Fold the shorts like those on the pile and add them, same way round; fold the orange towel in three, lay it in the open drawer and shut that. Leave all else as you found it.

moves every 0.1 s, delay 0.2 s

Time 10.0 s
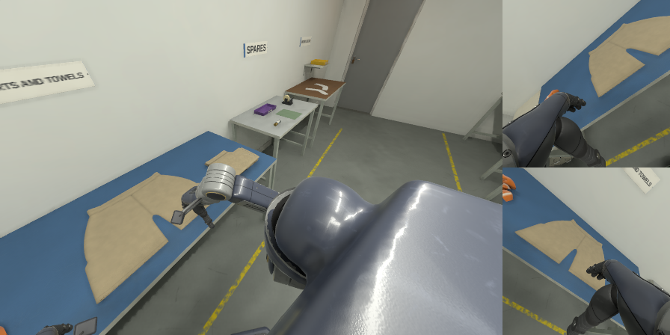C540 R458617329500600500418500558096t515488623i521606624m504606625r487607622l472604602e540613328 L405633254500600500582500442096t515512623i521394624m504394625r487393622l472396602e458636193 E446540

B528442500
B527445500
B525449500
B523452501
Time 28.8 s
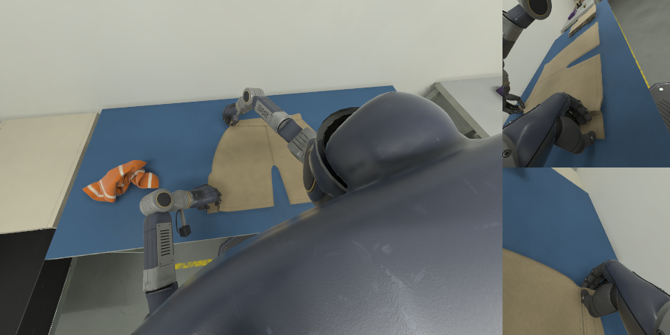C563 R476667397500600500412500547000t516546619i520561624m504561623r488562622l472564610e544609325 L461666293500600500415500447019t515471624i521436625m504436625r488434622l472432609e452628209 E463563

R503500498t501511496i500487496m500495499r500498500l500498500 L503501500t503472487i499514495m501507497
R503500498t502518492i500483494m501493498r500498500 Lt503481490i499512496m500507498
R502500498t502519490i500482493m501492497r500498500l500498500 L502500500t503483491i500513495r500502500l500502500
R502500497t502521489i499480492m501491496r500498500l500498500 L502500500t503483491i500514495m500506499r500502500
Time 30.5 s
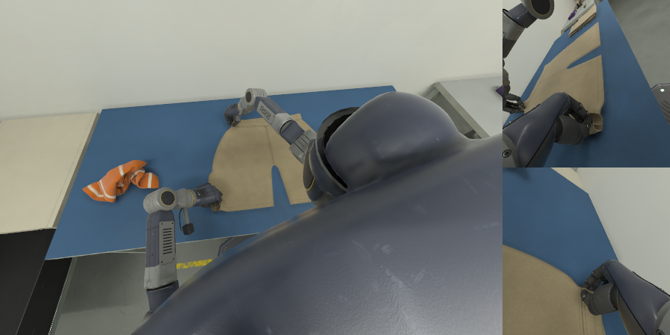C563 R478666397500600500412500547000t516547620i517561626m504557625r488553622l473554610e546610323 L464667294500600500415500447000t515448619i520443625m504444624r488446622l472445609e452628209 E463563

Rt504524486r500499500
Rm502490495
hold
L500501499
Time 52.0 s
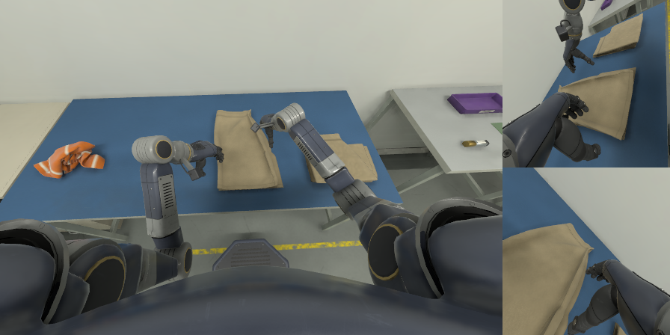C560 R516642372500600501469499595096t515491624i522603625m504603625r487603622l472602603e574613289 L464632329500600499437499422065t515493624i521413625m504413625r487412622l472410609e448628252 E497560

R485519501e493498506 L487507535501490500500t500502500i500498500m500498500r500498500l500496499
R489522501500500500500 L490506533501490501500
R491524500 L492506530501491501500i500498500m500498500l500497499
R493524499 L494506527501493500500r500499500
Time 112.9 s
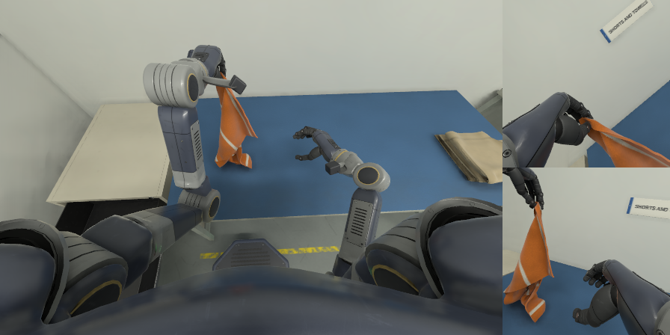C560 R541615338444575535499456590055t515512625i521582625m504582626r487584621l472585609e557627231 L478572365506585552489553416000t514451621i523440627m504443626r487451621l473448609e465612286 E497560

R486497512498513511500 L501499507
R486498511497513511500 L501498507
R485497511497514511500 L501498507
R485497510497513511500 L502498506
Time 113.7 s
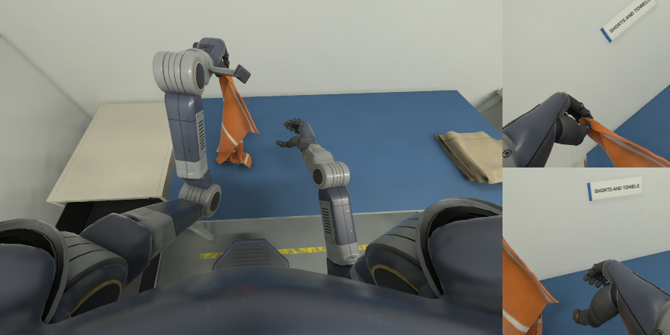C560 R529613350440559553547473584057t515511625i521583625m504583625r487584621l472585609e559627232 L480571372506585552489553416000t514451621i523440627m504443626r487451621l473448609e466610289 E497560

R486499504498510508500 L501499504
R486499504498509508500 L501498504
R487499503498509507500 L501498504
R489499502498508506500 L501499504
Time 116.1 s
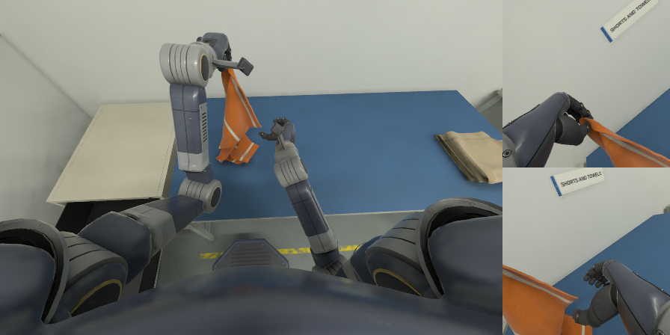C560 R517612355445549567574492566057t515511625i521583625m504583625r487584621l472585609e556629242 L481571377506585552490553416000t514451621i523440627m504443626r487451621l473448609e467608291 E497560

R500500501501497500500
R501501503501495500500
R502502504501494500500
R501502505502493500500
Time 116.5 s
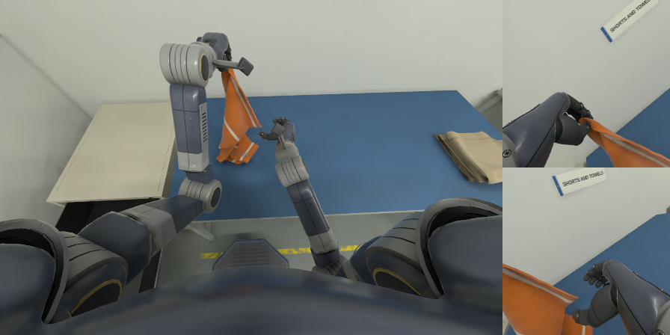C560 R517612356443549566572492568057t515511625i521583625m504583625r487584621l472585609e556629241 L481571377506585552490553416000t514451621i523440627m504443626r487451621l473448609e467608291 E497560

R502503507503492500500
R502504508503491499500
R501505508503491499500
R501505509503490500500
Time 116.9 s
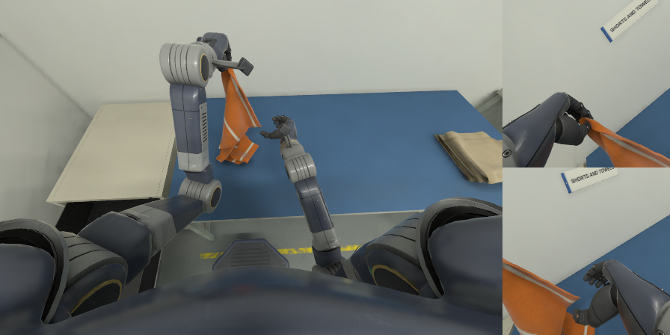C560 R518614359436547561564490576057t515511625i521583625m504583625r487584621l472585609e556629241 L481571377506585552490553416000t514451621i523440627m504443626r487451621l473448609e467608291 E497560

R501506510503490500500
R501506511504490499500
R501507511504490499500
R501508511503490500500r500499500
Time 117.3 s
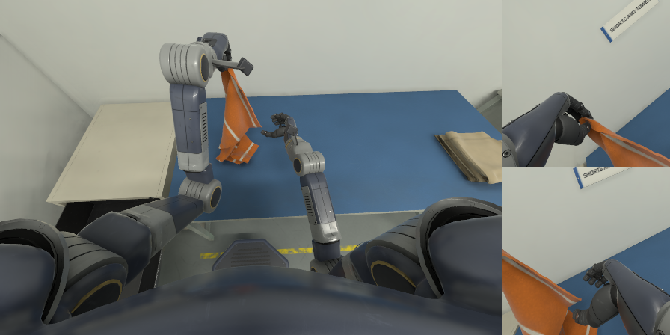C560 R518616363428545552552486584057t515511625i521583625m504583625r487584621l472585609e554629242 L481571377506585552490553416000t514451621i523440627m504443626r487451621l473448609e467608291 E497560

R500508511503490500500
R498508511503491499500i500499500r500498500l500499500
R493508511502494499500t501505500i500497500m500498500
R487509510t500502500i500498500r500498500l500498500
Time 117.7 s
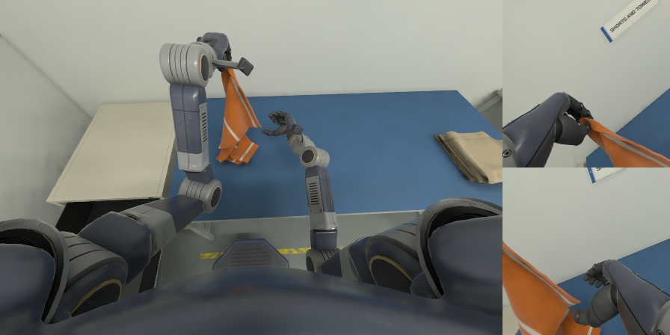C560 R518620368421543543539481590057t515511625i521583625m504583625r487583621l472585609e552629247 L481571377506585552490553416000t514451621i523440627m504443626r487451621l473448609e467608291 E497560

R481509508t501507500i500497500m500498500r500499500
R478509507t500499500i500499500r500499500
R480509507t500499500m500499500
R482507506
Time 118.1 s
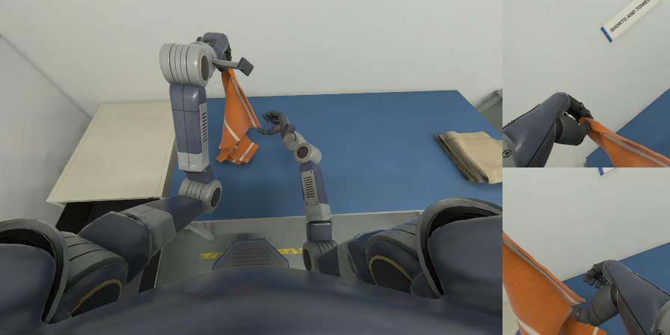C560 R512624373419543541535480591051t515515625i521580625m504581626r487582621l472583609e550629252 L481571377506585552490553416000t514451621i523440627m504443626r487451621l473448609e467608291 E497560

R490504503
hold
R500499499
hold
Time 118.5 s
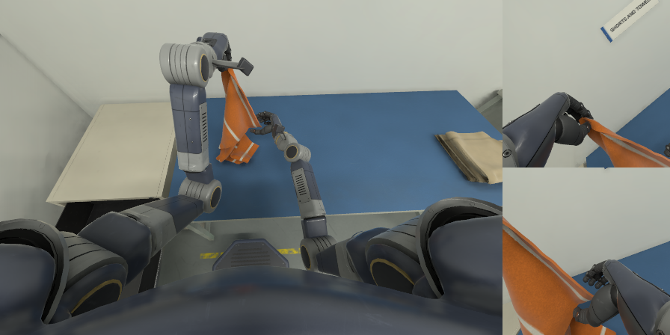C560 R506627375420543541536480591052t515513625i521580625m504581626r487581621l472583609e549629254 L481571377506585552490553416000t514451621i523440627m504443626r487451621l473448609e467608291 E497560

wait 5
Rt500504500i500495500m500495500r500495500l500495500
hold
Rt500505500i500495500m500495500r500495500l500495500
Rt500505500i500495500m500495500r500495500l500495500
Rt500505500i500495500m500495500r500495500l500495500
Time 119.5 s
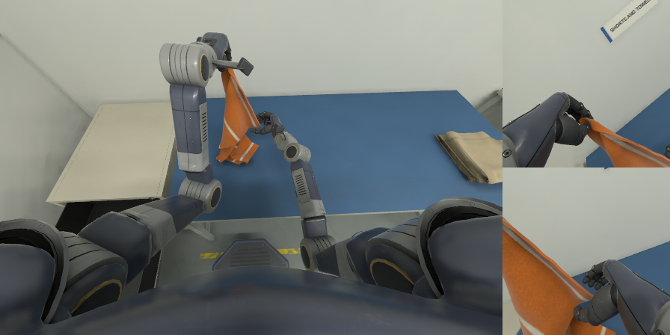C560 R506627375420543541536480591045t515516625i521576625m504576626r487577621l472579609e549629255 L481571377506585552490553416000t514451621i523440627m504443626r487451621l473448609e467608291 E497560

Rt500505500i500495500m500495500r500495500l500495500
Rt500505500i500495500m500495500r500495500l501495500
Rt500506500i500495500m500495500r500495500l501495500
Rt500506500i500495500m500495500r500495500l500495500
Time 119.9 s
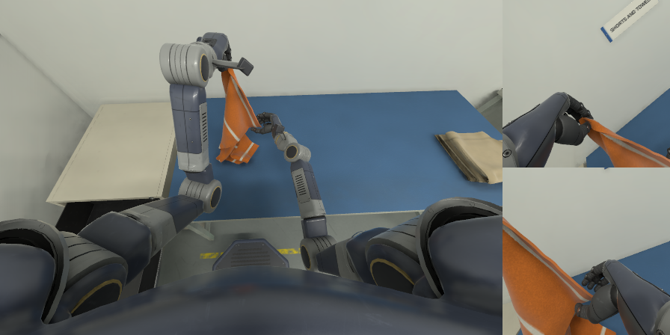C560 R506627375420543541536480591034t515522625i521570625m504571626r487571621l472573609e549629255 L481571377506585552490553416000t514451621i523440627m504443626r487451621l473448609e467608291 E497560

Rt500506500i500495500m500494500r500495500l500495500
Rt500506500i500495500m500494500r500495500l500495500
Rt500506500i500495500m500494500r500495500l500495500
Rt500506500i500494500m500494500r500495500l500495500
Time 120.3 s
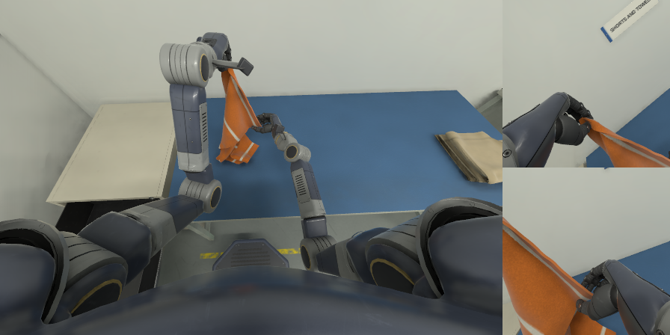C560 R506627375420543541536480591022t515528625i521564625m504565626r487566621l472567609e549629255 L481571377506585552490553416000t514451621i523440627m504443626r487451621l473448609e467608291 E497560

Rt500506500i500494500m500494500r500495500l500495500
Rt500506500i500494500m500494500r500495500l500494500
Rt499506500i500494500m500494500r500495500l500494500
Rt499506499i500494499m500494499r500495500l500494500
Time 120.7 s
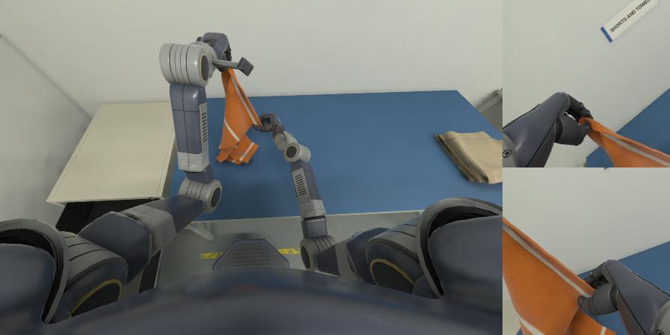C560 R506627375420543541536480591006t516536625i521557626m504557626r487559622l472560609e549629255 L481571377506585552490553416000t514451621i523440627m504443626r487451621l473448609e467608291 E497560

Rt500509499i500493499m500494499r500495500l500494500
Rt500508499i500492498m500494499r500495500l500494500
Rt500505498i499495498m500499499r500493500l501495500
Rt502521493i498488496m500494497
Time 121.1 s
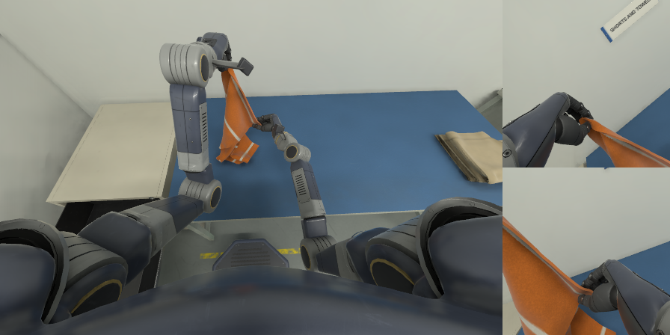C560 R506627375420543541536480591000t515538626i522554627m504551626r487553622l472553610e549629255 L481571377506585552490553416000t514451621i523440627m504443626r487451621l473448609e467608291 E497560

Rt504535485i497481492m501491495
Rt506544477i497476489m501488494
hold
Ri495478489m501487493
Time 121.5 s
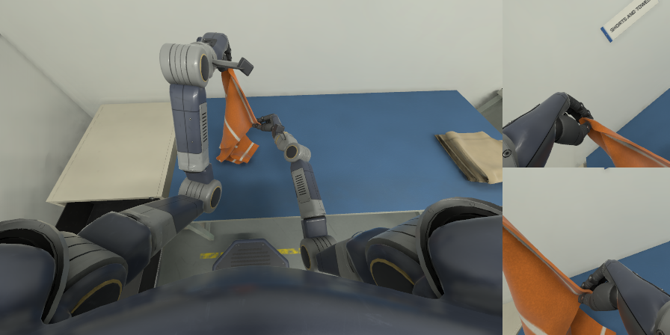C560 R506627375420543541536480591000t514538626i522553626m504550626r487547622l473549610e549629255 L481571377506585552490553416000t514451621i523440627m504443626r487451621l473448609e467608291 E497560

hold
Ri496477489
Rt507541478m503488494
hold
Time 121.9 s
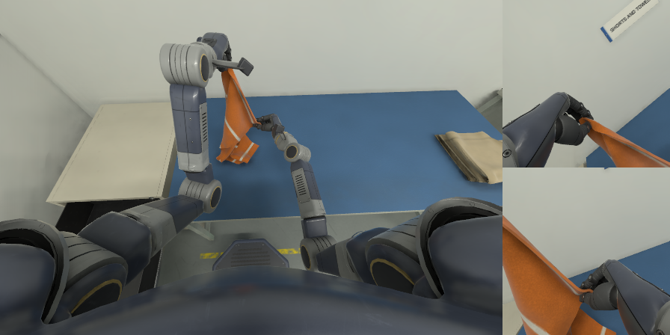C560 R506627375420543541536480591000t513541625i522552626m502550626r487547622l473549610e549629255 L481571377506585552489553416000t514451621i523440627m504443626r487451621l473448609e467608291 E497560

hold
R502494500501500498500 L498496499
R504488501502500496500 L496493499
R507484501502500494500 L495491499501500499500
R508482500502499493500 L494491499
R509480500503499493500 L493490499501500500500
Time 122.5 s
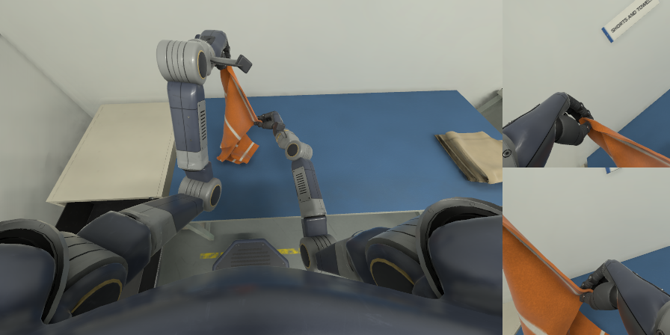C560 R507625376421545542535478591000t513541625i522552626m502550626r487547622l473549610e549629255 L481569377506585552490553416000t514451621i523440627m504443626r487451621l473448609e467607292 E497560

R510478501504499492500 L493488500
R510475502504499491500 L492488500501501500500
R510473502503499490500 L492488500
R511471502504499489500 L492488500501500500500
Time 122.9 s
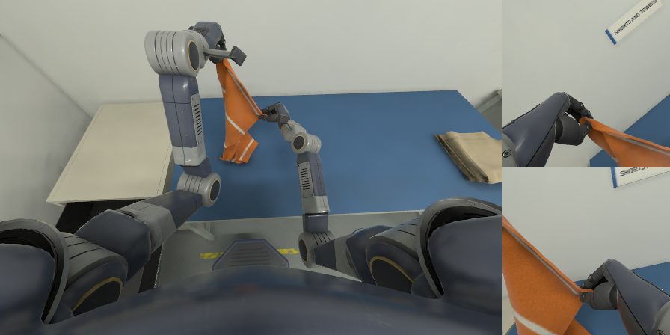C560 R512615377427553543531469590000t513541625i522552626m502550626r487547622l473549610e548628258 L478565378506584554490554416000t514451621i523440627m504443626r487451621l473448609e466605294 E497560

R511470502504499489500 L492488500501500500500
R511468501504499489500e493494521 L493487499502500500500
R511466502505499489500 L493487499
R510465502505499488500 L493487500501500499500
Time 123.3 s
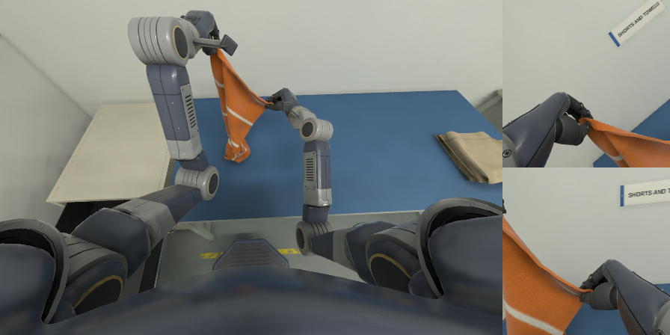C560 R517603378435561545523460588000t513541625i522552626m502550626r487547622l473549610e546627265 L474560378507583555489555417000t514451621i523440627m504443626r487451621l473448609e465602297 E497560

R510464502504499488500 L493487500501501499500
R510463502504499488500 L494487500502501500500
R509462502505499488500 L495487500
R509461502505499488500 L496487500501500500500
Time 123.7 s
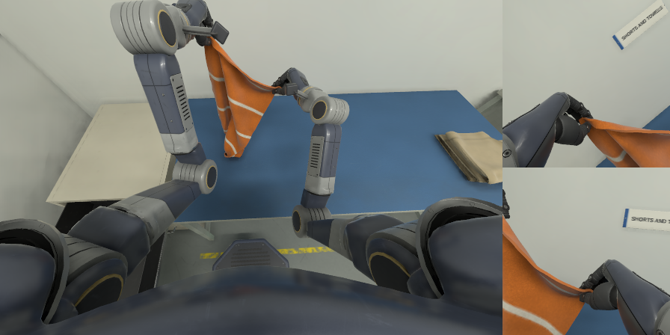C560 R522588380446569549514451586000t513542625i522552626m502550626r487547622l473549610e544623276 L472554379508582556489557419000t514451621i523440627m504443626r487451621l473448609e464598300 E497560

R508461502505499488500 L497487500502500500500
R507461502504499488500 L497488500
R506462502504499489500 L498487500501500499500
R505462502504499489500 L498487500502500499500
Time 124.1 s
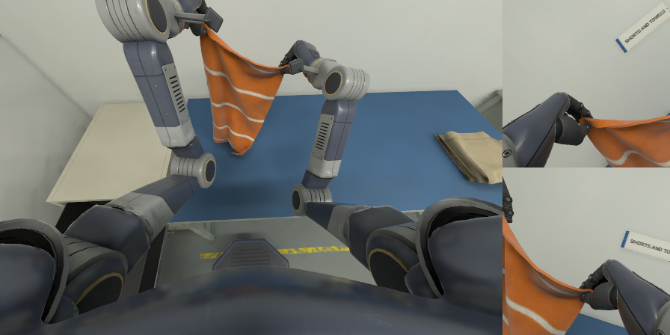C560 R526572381459574553503443582000t513542625i522553626m502550626r487547622l473549610e544616289 L470549379508581558488559420000t514451621i523440627m504443626r487451621l473448609e464595302 E497560

R505463502504500489500 L499487500
R504463501504500490500 L500487500501501500500
R504464501504499491500 L501487500501501500500
R504466502503499492500 L501486500502500500500
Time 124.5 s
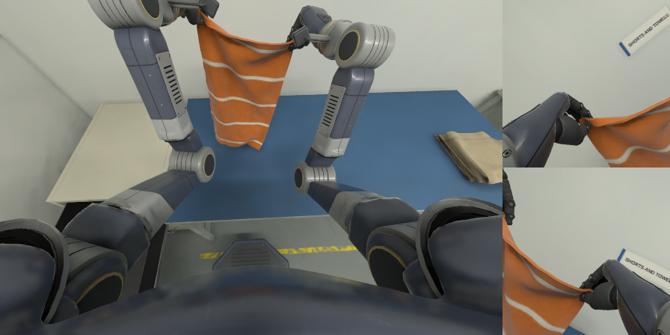C560 R529558383469577557494439579000t513542625i522553626m502550626r487547622l473549610e545605301 L469544380508580560489560421000t514451621i523440627m504443626r487451621l473448609e464591305 E497560

R503468501503499493500 L502486500502500500500
R502469501503499493500 L502486500
R502471501503500494500 L502486500501501500500
R501475500502500496500 L502484500
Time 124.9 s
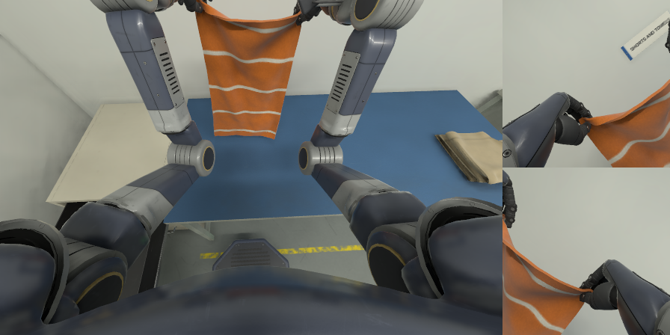C560 R531542384479577560484436576000t513542625i522553626m502550626r487547622l473549610e546594311 L470538381509579561488562422000t514451621i523440627m504443626r487451621l473448609e464587307 E497560

R501478500 L502483500502500500500
R502480501501500499500 L502483500
R502483501 L502484500501500499500
R501485500 L501485500
